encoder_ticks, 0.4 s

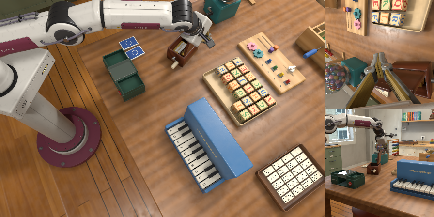R joints -21 70 25 21 52 40, 811 387 196, 43 47 -77, -31 -73 -61, 0. Camera 752 -247 882, -6 38 -92, 97 26 4
1810,2840,2329,2291,2635,2500,0

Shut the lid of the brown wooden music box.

1810,2841,2330,2298,2627,2497,1
